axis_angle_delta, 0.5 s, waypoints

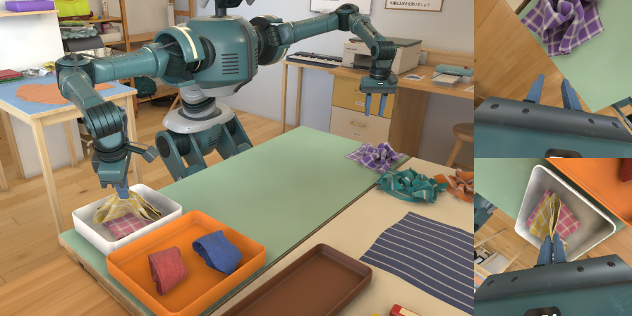R 293 -584 111, -24 22 -95, 68 -66 -32, 4. L 468 295 119, -1 0 -100, -77 -63 1, 35. Base. Camera 1028 -982 565, -62 66 -42, 73 69 -1

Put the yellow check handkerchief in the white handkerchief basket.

right position: 1.3 -1.5 -3.4; rotation: 0.62 0.78 0.06 0.7; gripper: 0.3
base: 0.0 0.0 0.0
